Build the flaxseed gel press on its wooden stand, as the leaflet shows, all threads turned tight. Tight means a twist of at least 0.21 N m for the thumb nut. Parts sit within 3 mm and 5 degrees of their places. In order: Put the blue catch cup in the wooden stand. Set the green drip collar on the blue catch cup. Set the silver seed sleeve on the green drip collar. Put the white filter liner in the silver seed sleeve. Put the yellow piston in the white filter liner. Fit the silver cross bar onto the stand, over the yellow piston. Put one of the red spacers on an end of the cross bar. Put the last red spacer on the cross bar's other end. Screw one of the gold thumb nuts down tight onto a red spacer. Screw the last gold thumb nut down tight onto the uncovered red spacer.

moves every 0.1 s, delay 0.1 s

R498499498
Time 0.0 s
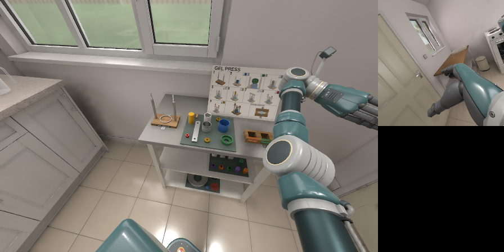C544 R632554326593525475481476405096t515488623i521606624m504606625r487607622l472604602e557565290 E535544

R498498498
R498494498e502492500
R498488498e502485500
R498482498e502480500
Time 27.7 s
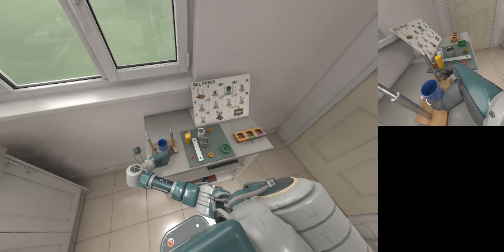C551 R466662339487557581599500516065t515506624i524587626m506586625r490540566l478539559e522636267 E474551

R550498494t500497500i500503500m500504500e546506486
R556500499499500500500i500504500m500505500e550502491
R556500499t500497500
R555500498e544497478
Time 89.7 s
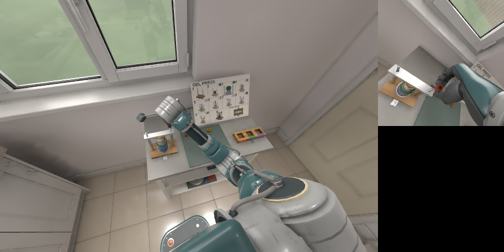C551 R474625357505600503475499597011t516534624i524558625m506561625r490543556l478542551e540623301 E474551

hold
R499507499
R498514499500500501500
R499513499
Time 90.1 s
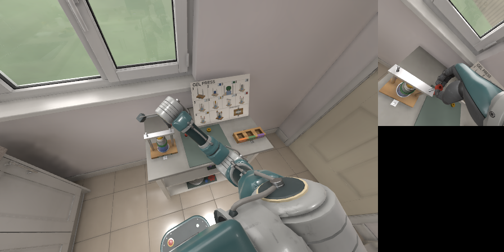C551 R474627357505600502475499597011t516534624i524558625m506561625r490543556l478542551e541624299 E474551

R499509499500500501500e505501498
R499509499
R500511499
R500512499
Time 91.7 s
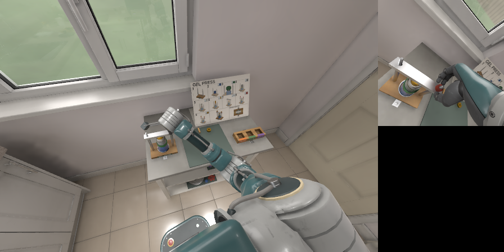C551 R474638357503600502474499597026t515526624i524567625m506568625r490543559l478541554e544626296 E474551

Rr500498506l501498505
Rr500500504
Rr500501503
Rr500500502l500500502
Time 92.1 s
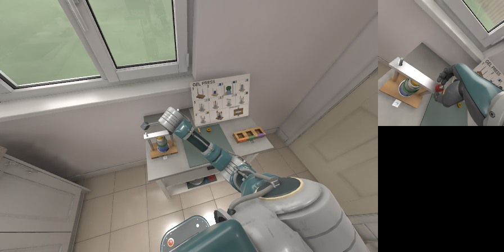C551 R474638357503600502474499597028t515526624i523568625m506569625r490541565l478539559e544626296 E474551

hold
R500498499
R500488499
R501479500
R509479508500498500500
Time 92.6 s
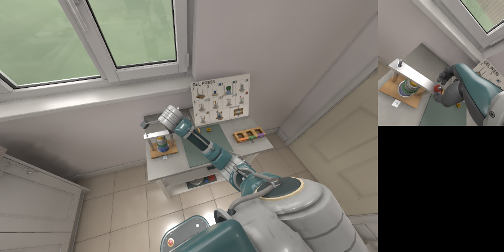C551 R474633357503600502474498597028t515526624i523568625m506569625r490541566l478539560e543624298 E474551

R519487517499496500500
R528501526499494500500
R531515530499492501500t500497500i500502500m500502500
R530526529500491501500
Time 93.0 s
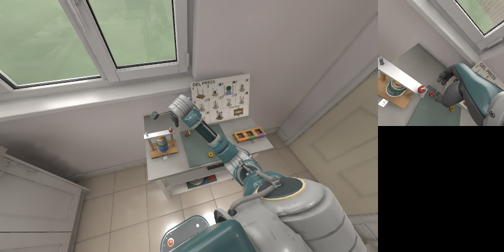C551 R486634370502600501464500593030t515524624i523569625m506570625r490541566l478539560e551621300 E474551

R527532526500491501500
R520540518500491501500
R512546511500491501500
R505550505500492501500
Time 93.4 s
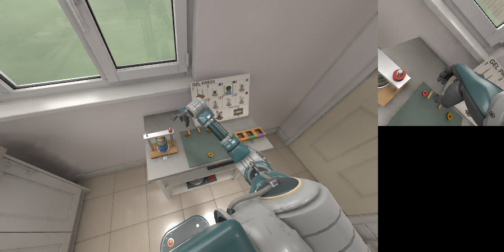C551 R494650377501600500453501588033t515523624i523570625m506571625r490541566l478539560e559621297 E474551

R502549501500493501500
R500542498500494501500
R500533498500495501500
R499521498500496500500
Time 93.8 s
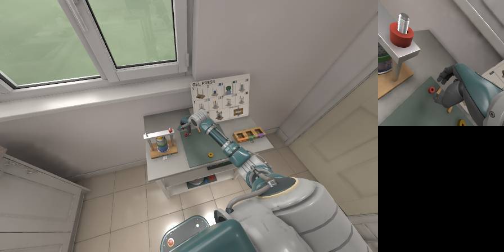C551 R494669377500600499445501583033t515523624i523570625m506571625r490541566l478539560e560623294 E474551

R499511498
R499504499
hold
hold
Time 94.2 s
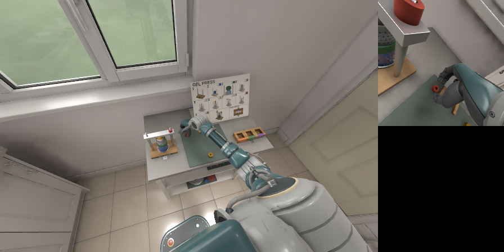C551 R494672377501600499443501582033t515523624i523570625m506571625r490541566l478539560e559623294 E474551

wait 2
R500505498501500501500
R499512498501499501500t500503500i500499500m500497500
R499512498t500505500i500497500m500496500
R500507499
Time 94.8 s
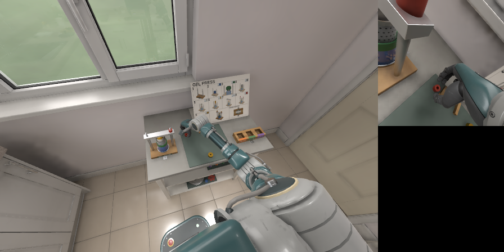C551 R494676377500600500443500582030t515524624i523570625m506569625r490541566l478539560e559623293 E474551

R500503499t500501500i500501500m500499500
Rt500505499i500498500m500497499r500500499l501500499
Rt500499500i500501500m501500500r500499500l501500500
Rt500504499i500498500m500498499r500500499l501500499
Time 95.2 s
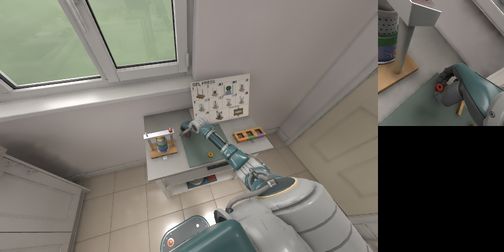C551 R494677377500600500442500582023t515528624i523568625m506566625r490540565l479539560e559624293 E474551

Rt500499501m500499501r500500501l500500501
Rt500502501i500497501m500496501l500501500
Rt500502501i500496501m500496501l500500501
Rt500504500i500495500m500494500l500500499
Rt500505500i500493500m500494500l500499500
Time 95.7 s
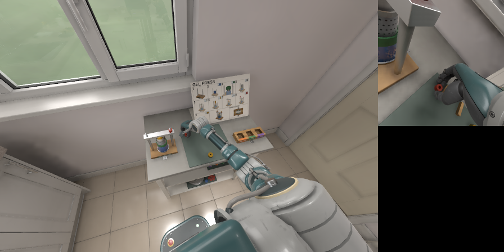C551 R494677377500600500442500582015t516531625i523563626m506561626r490540566l479539560e559624293 E474551

Rt499500500i500494500m500498500
Ri500494500m500500499
Rt500506498i500498499m500496498l500501500
Rt501513496i499497498m500494497r500500497l501501498
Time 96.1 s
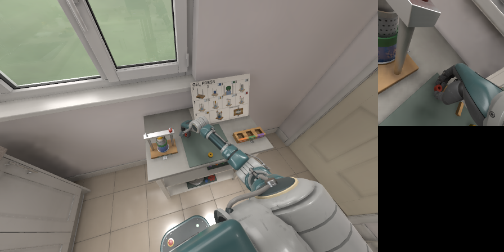C551 R494677377500600500442500582014t515530625i524559626m506560626r490540566l478539560e559624293 E474551

R500499498t502514496m500493498
R500492498i499496498r500500497l501500497
R500483499t501511497i499495498r500500497
R499477499i499494498r500500497l501500497
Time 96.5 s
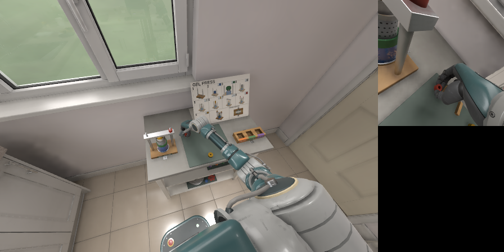C551 R494674377500600500442500582012t516532624i524560625m506559626r490540563l479539557e560623293 E474551

R499476499t500512497r500500497
R500482499m499494497r500500497l500500498
R500489499l500500498
Ri499494498m500493497r500501497l500500498
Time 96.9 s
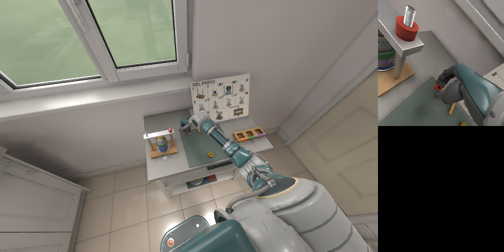C551 R494666377500600500443500582011t516533624i524560625m506558626r490540559l479539554e561622294 E474551

Rt500513496l500501498
R500499499
Rr499501499l500501499
R499497499i499493498l500501499
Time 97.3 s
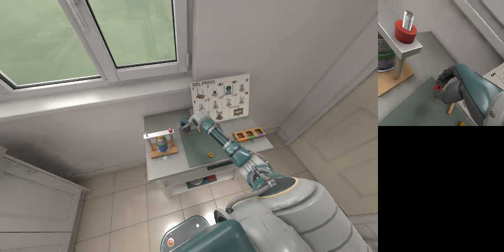C551 R494666377500600500443500582012t516533624i524560625m507558626r490541557l479540552e561622294 E474551

R498488498500501500500t500514496r499501499
R495478496500503500500r500501499l500501499
R489467492500504500500m499492496r500502499
R482460489501505499500t500515495
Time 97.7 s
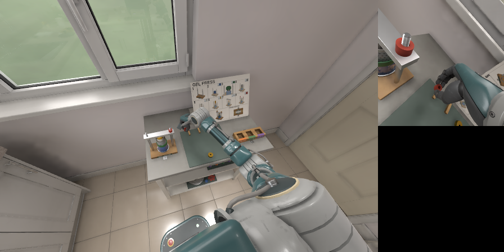C551 R492657376499600500446500584011t516533625i524560625m507558626r490543556l478542551e560621295 E474551

R478457487501506499500
R475458484500507499500
R473459484500506499500
R472460484500506500500
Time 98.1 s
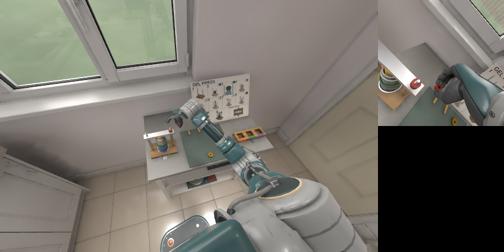C551 R482639370501600501454499589011t516533624i524560625m506558625r490543556l478542551e552621300 E474551

R469463482501506500500
R466468479501506499500
R462476477500507499500
R458484475500507499500
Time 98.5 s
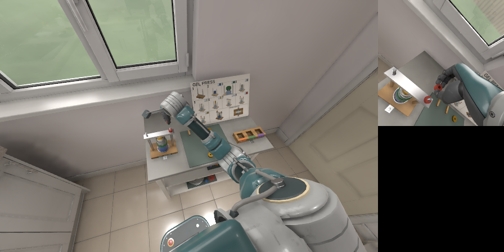C551 R467625362501600502463498593011t517533624i524560625m506558625r490543556l478542551e537620304 E474551

R456494475501506499500
R458500475501506499500e469496502
R465503478500505500500e481490509
R473503484500503500500t499514496e489488513
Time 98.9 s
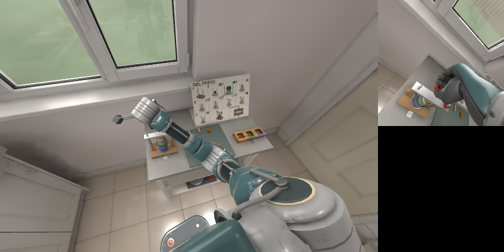C551 R449625351502600503472498596011t517533624i524560625m506558625r490543556l478542551e524618306 E474551

R483502490500502500500e494490511
R490501493e496493507
R495500496500501500500e499497503
hold
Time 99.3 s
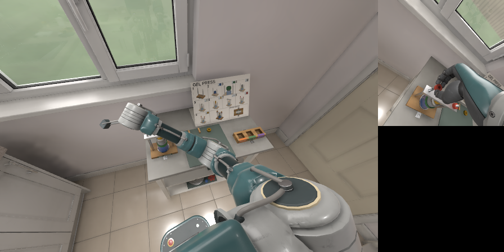C551 R445625349503600503474498597011t516533625i524560625m506558625r490543556l478542551e522615309 E474551

hold
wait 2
R500508499500500501500
R499515499
R500515499499500501500
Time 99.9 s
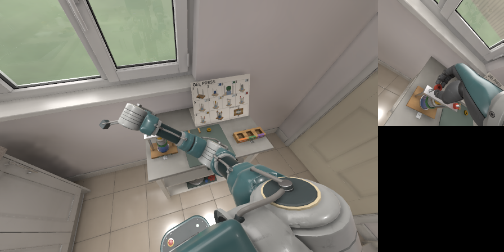C551 R445628349502600503474498597011t516533625i524560625m506558625r490543556l478542551e523617308 E474551

R499512498
R499514498
R499516499t498514495
R500513499
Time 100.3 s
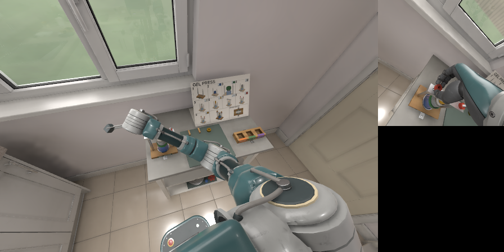C551 R444634349501600502474499597011t516533625i524560625m506558625r490543556l478542551e525619305 E474551

R500509499t498511496i499495498m500494497
Rt500504499i500498499m500498499
Rt501500500i500501500m500501500
Rt501499500i500502500
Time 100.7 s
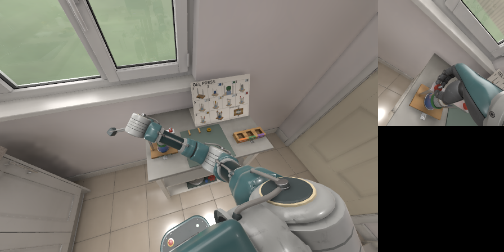C551 R445637349501600502474498597012t516532624i524560625m506559625r490543556l478542551e525619305 E474551

Rt500498500i500502500m500502500
Rt500498500i500502500m500502500
Rt500495500i500505500m500507500r500499501l500499501
Rt499495500i500506500m500508500r500499502
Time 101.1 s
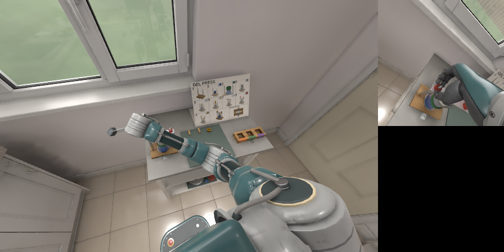C551 R445637349501600502474498597017t516530625i524563625m506561626r490543556l478542551e525619305 E474551

Rr500498506l501498505
Rr500499504l501499504
Ri499501500r500498506l501498504
Rr500499505l500499504
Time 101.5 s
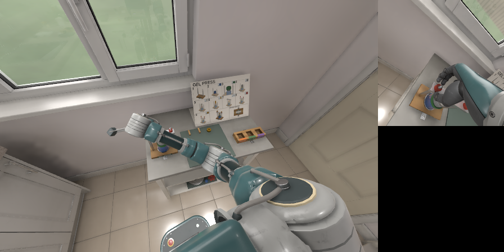C551 R445637349501600502474498597028t515525625i524568625m506569626r490541561l478540555e525619305 E474551

Rl500500504
hold
Rr500500501
R499498498
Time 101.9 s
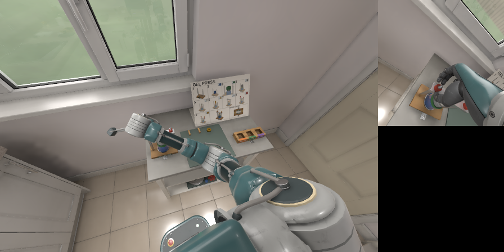C551 R445637349501600502474498597028t515525625i523568625m506569626r490540566l478539559e525619305 E474551

R500488498
R500476497501499500500
R501466492501497500500
R504463486500494500500
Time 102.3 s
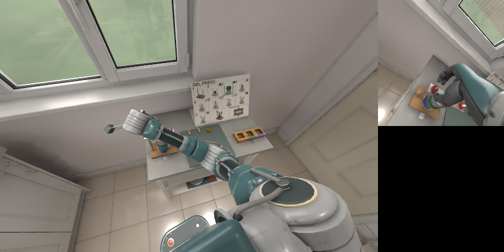C551 R445628348501600503472498596028t515525625i523568625m506569626r490540566l478539559e524617307 E474551

R515472482499489500500e514494508
R528487480499485499500t500498500i500503500m500502500e532500504
R537503486500483499500t500493500i500507500m500507500e548505497
R541515493500483500500i500507500e558504491
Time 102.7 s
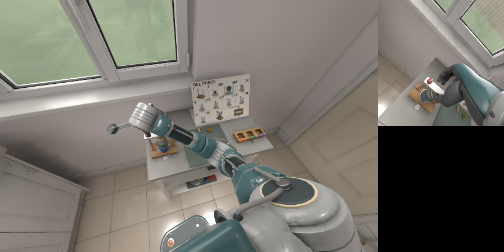C551 R456622341501600502453498588033t515523625i523571625m506571626r490540566l478539559e536617308 E474551

R544522497499484500500
R545525498499484500500
R545526499499484500500
R545526499500485500500
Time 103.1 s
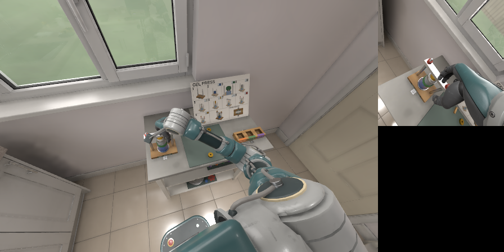C551 R475632341500600501433499574042t515518625i523576625m506576626r490540566l478539559e564616301 E474551

R545525499500485500500
R545525499500485500500
R545525499500485500500
R545526499499485500500
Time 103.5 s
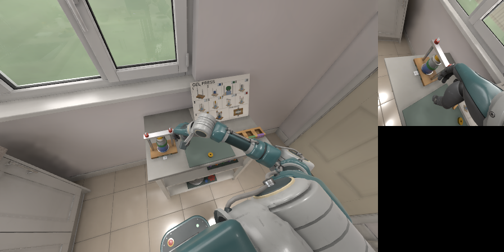C551 R495643341500600502417499556042t515518625i523576625m506576626r490540566l478539559e589604293 E474551

R545526499499485500500
R545525499500485500500
R545525499500484500500
R543526499500484500500
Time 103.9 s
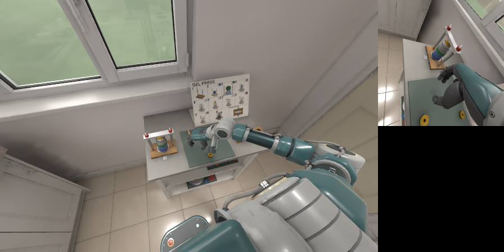C551 R515655341500600500406500535042t515518625i523576625m506576626r490540566l478539559e603586290 E474551

R536526500500485500500
R529525499500486500500
R520525498500488500500
R513524498500491500500
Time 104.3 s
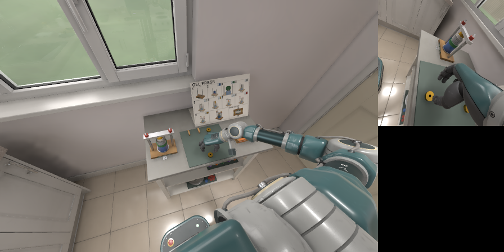C551 R528666341500600500401500516042t515518625i523576625m506576626r490540566l478539559e604583288 E474551

R506518498500494500500
R501511498500496500500
hold
hold
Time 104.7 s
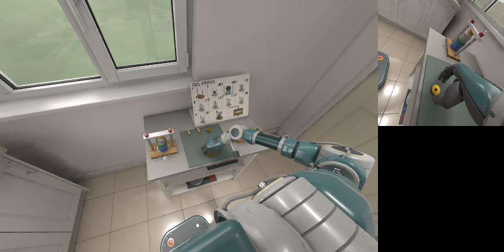C551 R530672341500600500400500509042t515518625i523576625m506576626r490540566l478539559e603588287 E474551

hold
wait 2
R501507500
R502513500t500504500i500498500m500497500
R501512499i500499500m500498499
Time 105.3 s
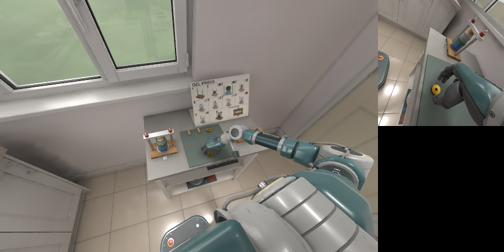C551 R531674341500600500400500509042t515518625i523576625m506576626r490540566l478539559e602590287 E474551

R500507499t500509499i500497500m500496499r500500499l501500499
R499503499t500501500i500497500m500498500r500500501l501500500
Rt500505499m500497500r500500499
R500500499t500498500m500499500r500500501
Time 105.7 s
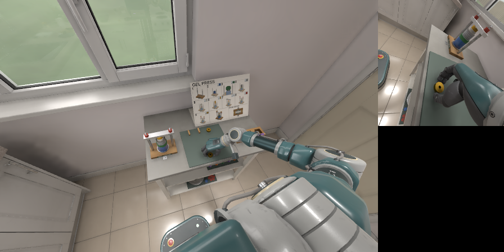C551 R531677341500600500400500509032t515524624i523572625m506571625r490540566l479539559e601592287 E474551

Rt500503500i500499500m500499500r500500499
Rt500508498i500496499m500497499r500500498l500500498
Rt500503500i500496500m500496500r500500501l500499500
Rt500502500i500496500m500496500r500500501l500500501
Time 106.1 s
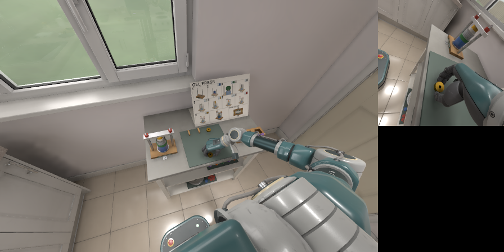C551 R531677341500600500400500509025t515529623i524570625m506569625r490540565l479539558e601592286 E474551

Rt500499500i500501500m500501500
Rt501507498i500499499m500499499r500500498l500500499
Rt501514496i499496499m500496498r500500497l500500497
Rt501514496i499493499m500493498r500500497l501500497
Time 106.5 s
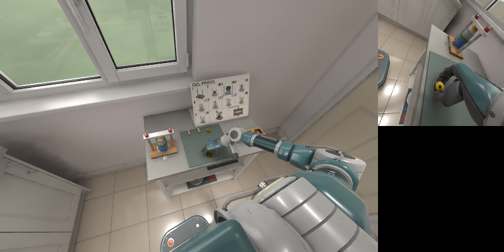C551 R531677341500600500400500509024t516530623i524569625m506568624r490540564l479539558e601592286 E474551

R499498499r500500497l501501497
R499491499i499492498m500492498r500500497
R499483499r500500497l500500498
R499478498t500512497r500500497l500500498
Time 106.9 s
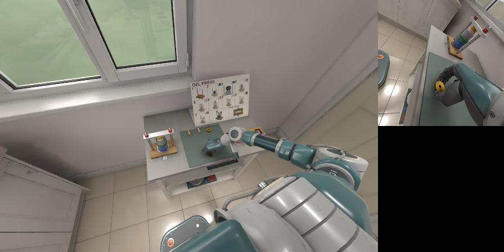C551 R531674341500600500400500509022t516530623i523568625m506567625r490540561l479540555e602589287 E474551

R500476498t500513497l500500498
R500481499r500501497l500501498
R500489499
R499495498
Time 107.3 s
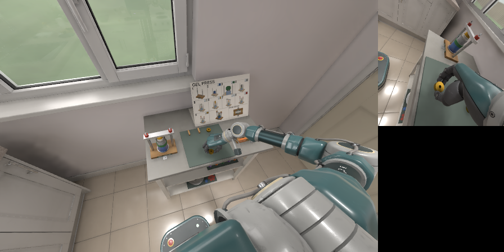C551 R531666341500600500400500509022t515530624i523568625m506567625r490541558l479541553e605583288 E474551

R499498499t501514496r499501499l500501499
hold
hold
R492493501500497500500r500501499l500500499
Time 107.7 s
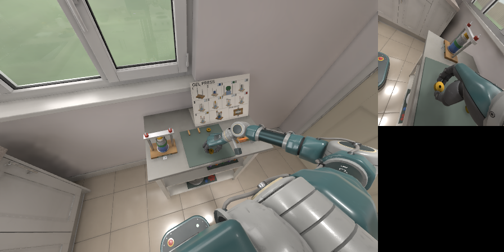C551 R531666341500600500400500509022t515530624i523568625m506567625r490542557l478542552e605583288 E474551

R484487503500493500500
R476481505500488499500
R471477507500484500500
R468473508500483500500
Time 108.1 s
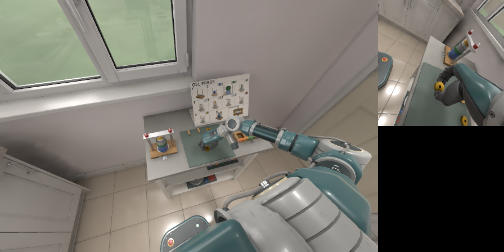C551 R521658344500600500400500493022t515530624i523568625m506567625r490542556l478541551e599588293 E474551

R467473508500483500500
R467473508500482500500
R467473508500482500500
R467472508500482500500
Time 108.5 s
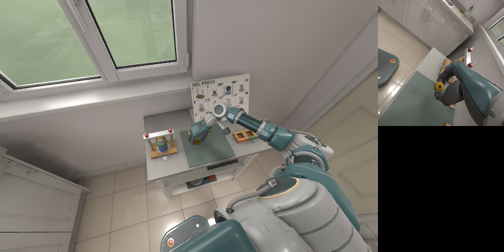C551 R506646348501600500407500463022t515530624i523568625m506567625r490542556l478541551e587596303 E474551

R468473508500483500500
R468473508500483500500
R468473508500483500500
R468475508500483500500
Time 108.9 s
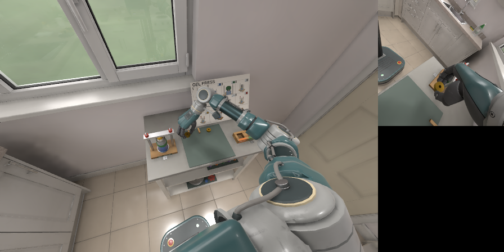C551 R494635352501600499418500443022t515530624i523568625m506567625r490542556l478541551e570597315 E474551

R470478507501483500500
R473482506501484500500
R475485505500486500500
R476488505500489500500
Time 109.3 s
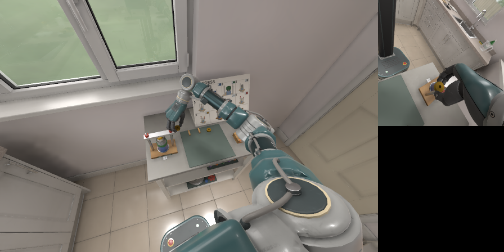C551 R482628355501600499434500425022t515530624i523568625m506567625r490542556l478541551e553594324 E474551

R477491505500492500500
R483495503500494500500
R490498501501496500500
R496499500
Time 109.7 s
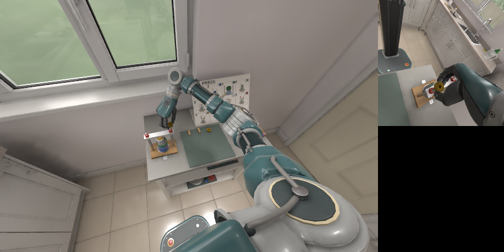C551 R475625357501600500442500419022t515530624i523568625m506567625r490542556l478541551e544592327 E474551

hold
hold
hold
hold
R500507499500500501500
